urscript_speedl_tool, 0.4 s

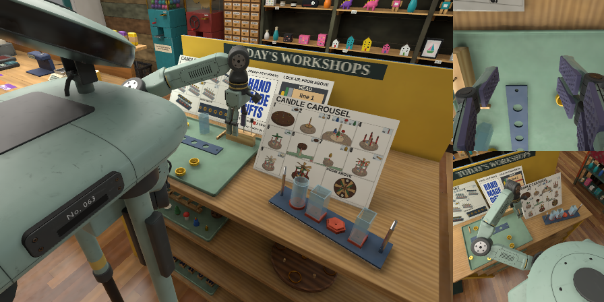R 36 473 858, 0 100 0, -55 0 -84, 68. Base. Camera 652, -1 56 83, 100 2 0

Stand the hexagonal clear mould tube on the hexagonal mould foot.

speedl(in_tool([-0.216, -0.103, 0.015, 0.00, 0.01, -0.09]), a=5)
rq_move(110)
set_base([0.000, 0.000, 0.000])
